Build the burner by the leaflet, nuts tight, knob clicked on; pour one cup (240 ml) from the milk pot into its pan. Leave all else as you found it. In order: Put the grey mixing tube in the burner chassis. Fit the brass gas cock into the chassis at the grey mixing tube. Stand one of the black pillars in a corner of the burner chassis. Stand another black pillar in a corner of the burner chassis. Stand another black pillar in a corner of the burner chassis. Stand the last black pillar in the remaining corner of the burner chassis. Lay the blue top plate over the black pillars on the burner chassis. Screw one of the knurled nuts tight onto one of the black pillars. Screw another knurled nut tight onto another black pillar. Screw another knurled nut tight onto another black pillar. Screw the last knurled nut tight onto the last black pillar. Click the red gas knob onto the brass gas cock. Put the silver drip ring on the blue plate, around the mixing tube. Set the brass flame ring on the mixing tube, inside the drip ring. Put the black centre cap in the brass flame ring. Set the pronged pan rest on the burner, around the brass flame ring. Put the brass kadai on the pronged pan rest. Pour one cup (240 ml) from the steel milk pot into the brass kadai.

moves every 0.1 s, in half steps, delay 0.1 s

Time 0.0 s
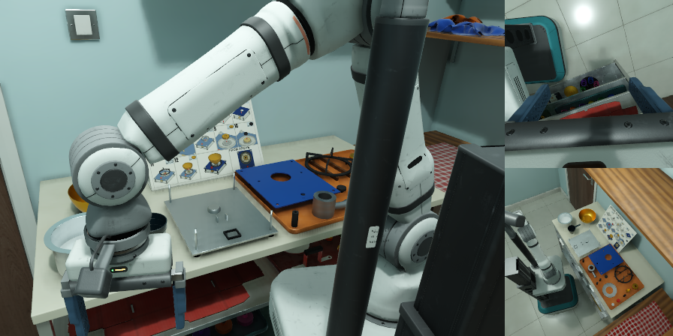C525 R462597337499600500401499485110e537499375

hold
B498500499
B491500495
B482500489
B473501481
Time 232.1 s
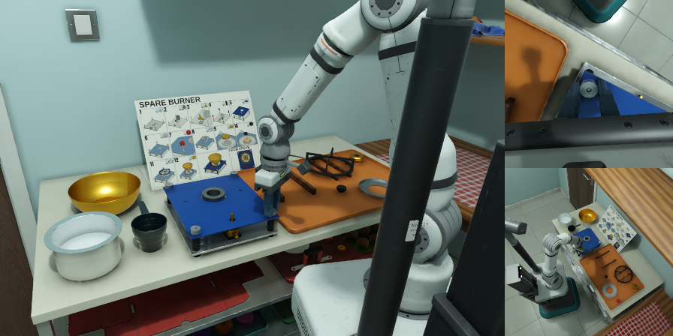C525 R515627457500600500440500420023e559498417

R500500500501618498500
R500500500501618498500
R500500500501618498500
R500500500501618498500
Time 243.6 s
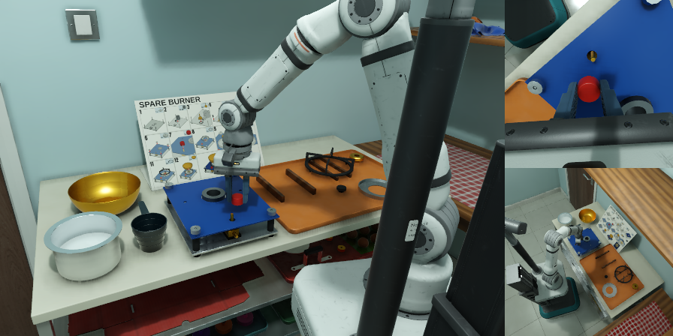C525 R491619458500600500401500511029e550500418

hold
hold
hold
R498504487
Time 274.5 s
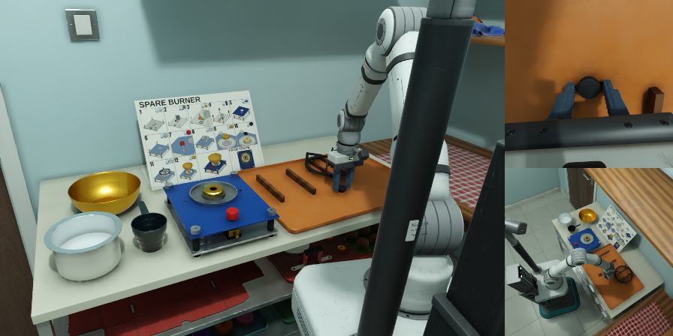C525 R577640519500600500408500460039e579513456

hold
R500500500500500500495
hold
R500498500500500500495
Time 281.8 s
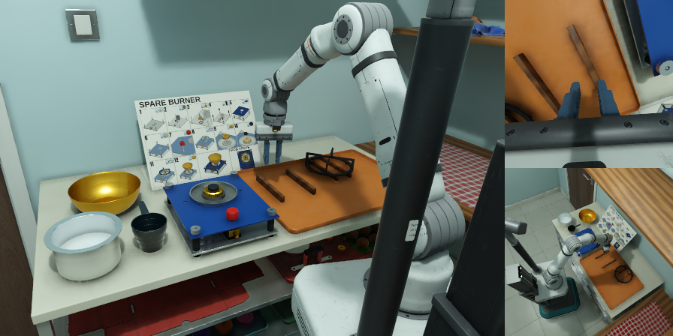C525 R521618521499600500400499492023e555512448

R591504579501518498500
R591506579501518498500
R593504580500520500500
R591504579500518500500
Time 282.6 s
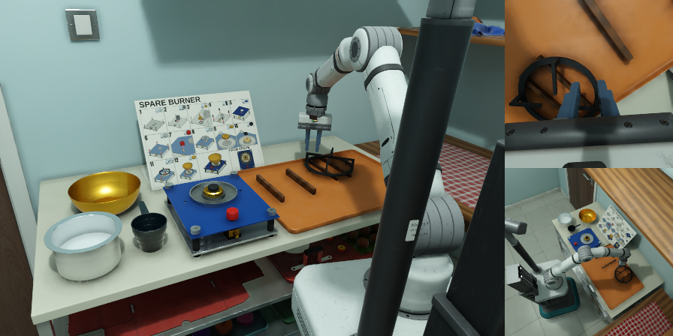C525 R558620553500600500402500518023e570524467

R584504574500518500500
R576504567500516500500
R560502551502512501500
R542502536503508499500
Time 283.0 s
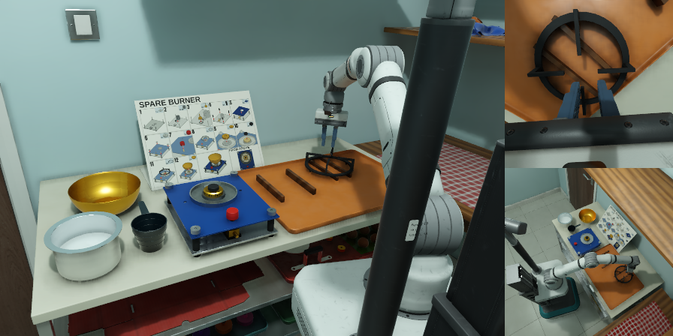C525 R574621567500600499404500529023e577535477

R521500518
hold
R500498500500500500500
hold
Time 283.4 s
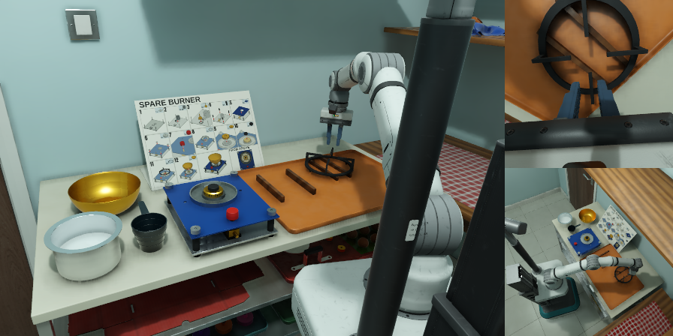C525 R579621571500600500405500532023e580539480

hold
R500512500
R497524501
R497542503
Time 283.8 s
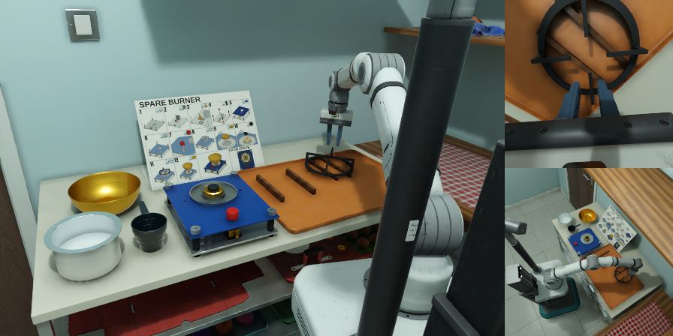C525 R578622571500600500405500532023e580540481

R497550503
R499544502
R499528502
R500512500
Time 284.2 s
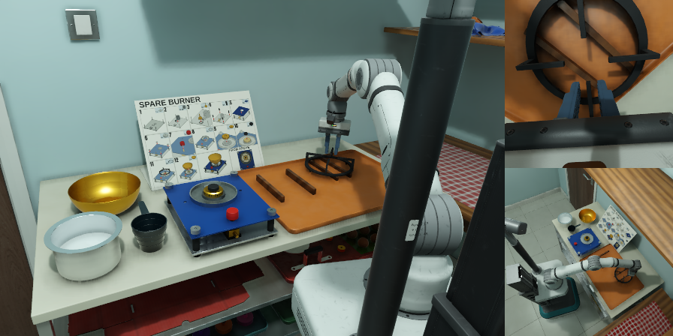C525 R578631571500600500405500532023e580543483

hold
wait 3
R500500500500500500476
hold
hold
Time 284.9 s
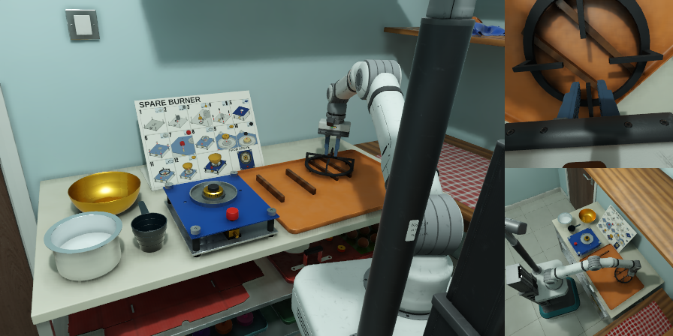C525 R578632571500600500405500532023e580544483

hold
hold
hold
hold
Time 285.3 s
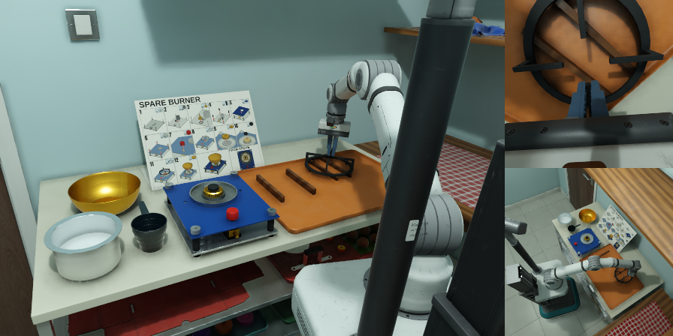C525 R578632571500600500405500532005e580544483

hold
R500486500
R500468500
R500434500
R501406498
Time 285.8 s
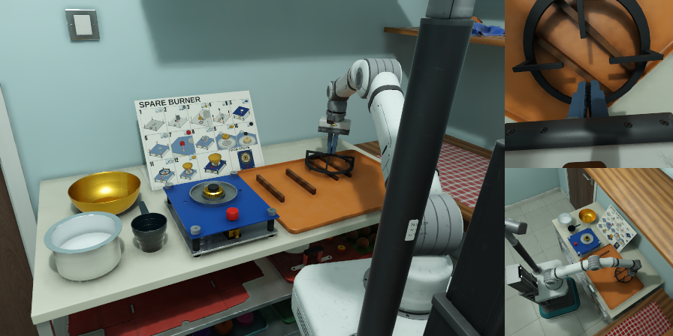C525 R578629572500600500405500532005e580543483

R499388497
R492388493
R470404477
R446430455
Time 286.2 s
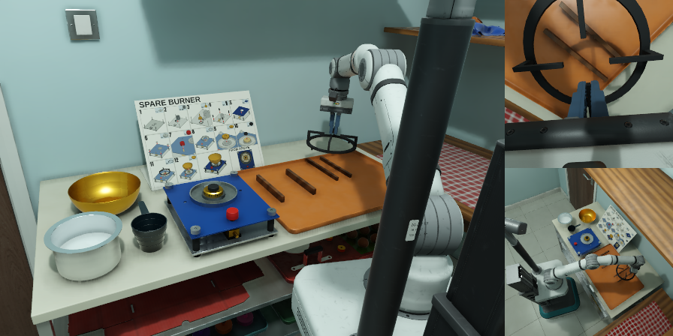C525 R577608571500600500405500532005e580537479

R423462435
R415484427
R412496426
R412496426
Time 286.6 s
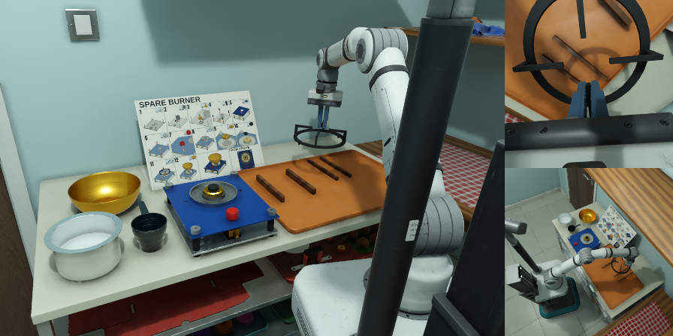C525 R562601558500600501405500532005e574525469

R412496426
R412496426497502501500
R412496426
R412496426
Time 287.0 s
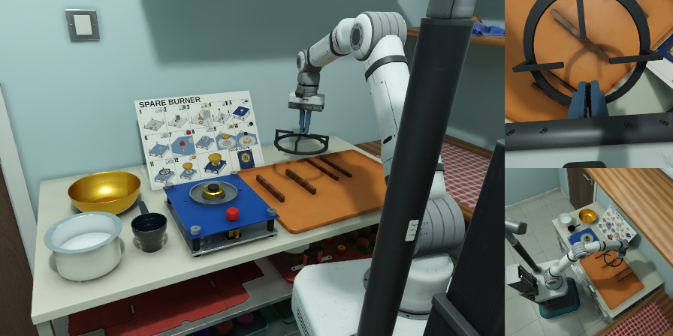C525 R544601543500600500405500533005e567516458

R412496426
R412496426
R412496426
R412496426
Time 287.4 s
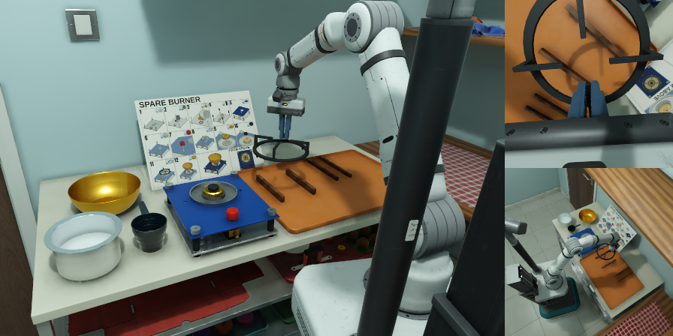C525 R526601529500600500406500533005e560511449

R411496428500500500500
R411498428
R412496426
R412496426
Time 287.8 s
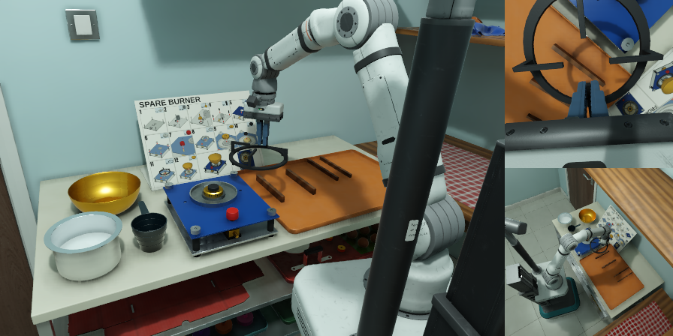C525 R508601514500600501406500533005e554508441

R414496427
R413498429
R413502429
R416512432
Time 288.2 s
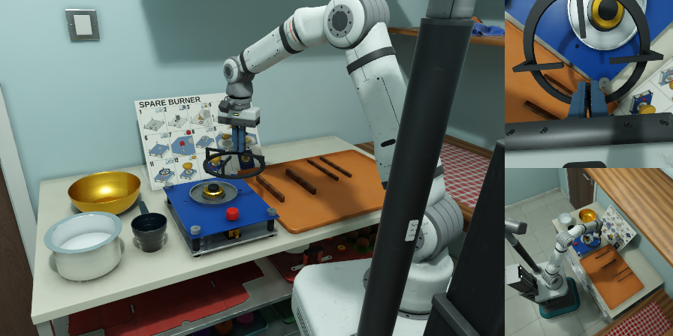C525 R490601499500600501406500533005e548507435

R436540447
R459564466
R483564483
R496542494
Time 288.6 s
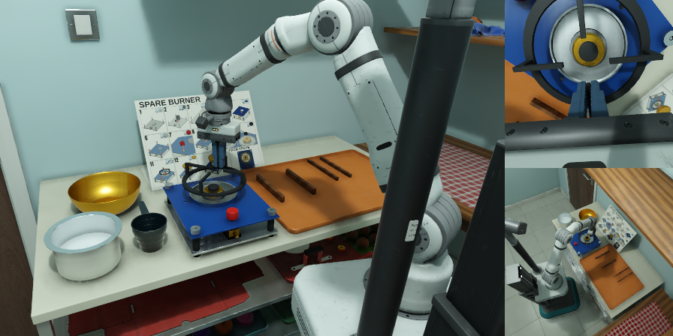C525 R478611490500600501406500533005e540510433

R503518499
hold
hold
hold
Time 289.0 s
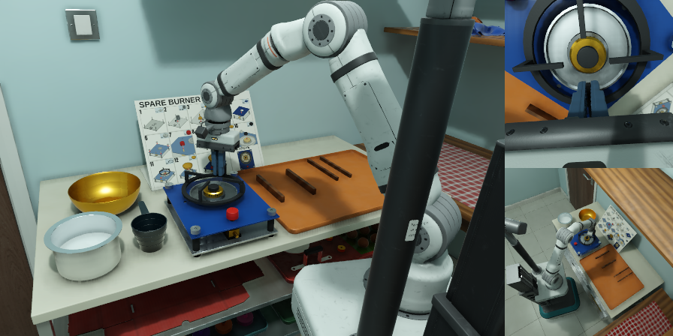C525 R478615489500600500406500533005e538511435

R499504497498502499500
R498512495496502501500
R498516499
R501516503
R501516503
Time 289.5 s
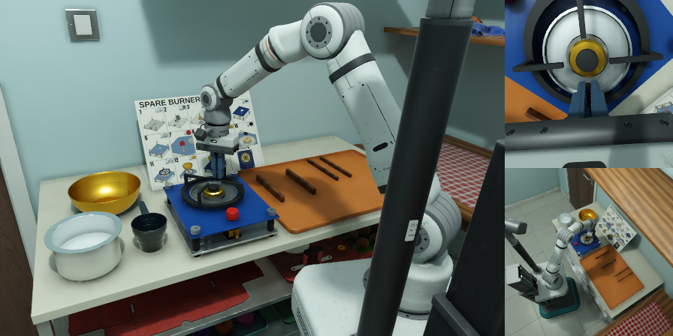C525 R477617489500600499406500534005e537512436

R501514498
R501508498
hold
hold
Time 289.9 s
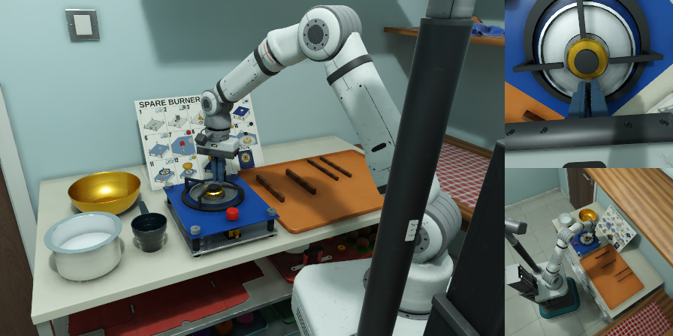C525 R478620489500600499406500534005e537513437

R500502500498500499515
hold
hold
hold
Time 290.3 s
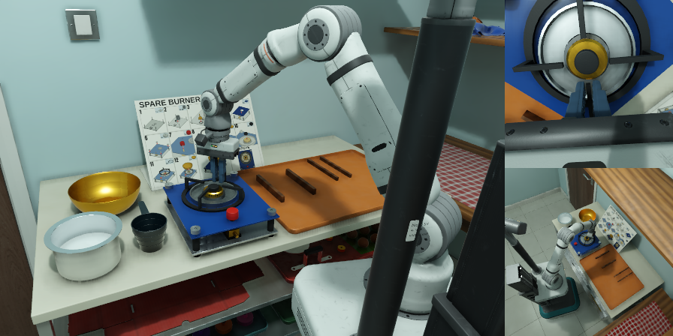C525 R478621489500600499406500534014e536513437

R501498498500500500500
hold
hold
hold
